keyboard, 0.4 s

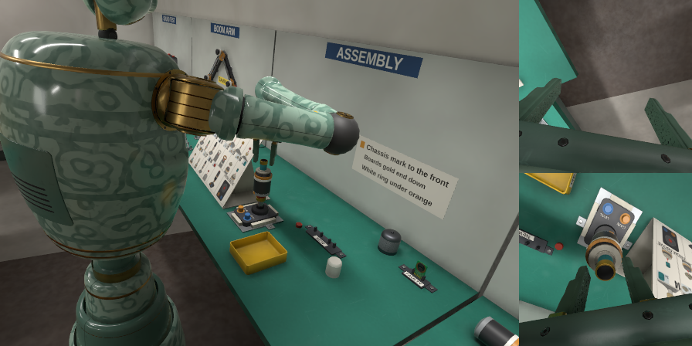R 45 410 940, 0 100 0, -94 0 34, 43. L -489 443 1256, -1 100 0, -99 -1 10, 110. Base. Camera 623, 3 44 90, 100 -8 0

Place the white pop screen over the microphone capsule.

R> d18 r41 s23 e5 z13
